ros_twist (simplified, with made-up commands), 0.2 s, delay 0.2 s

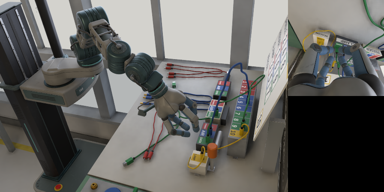R 747 -212 969, 54 7 -84, 34 90 29, 28, tips 0 -24 157, 23 0 157, 0 23 157, -23 0 157. Base. Camera 953 -900 1634, -37 72 -59, 92 38 -12

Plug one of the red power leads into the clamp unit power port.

twist: {linear: {x: -0.050, y: -0.020, z: -0.002}, angular: {x: -0.28, y: 0.19, z: 0.57}}
gripper: {position: 0.029}
thumb: {thumb_x: 0.000, thumb_y: 0.000, thumb_z: 0.000}
index: {index_x: 0.000, index_y: 0.000, index_z: 0.000}
middle: {middle_x: 0.000, middle_y: 0.000, middle_z: 0.000}
ring: {ring_x: 0.000, ring_y: 0.000, ring_z: 0.000}
cmd_vel: {linear: {x: 0.000, y: 0.000}, angular: {z: 0.00}}
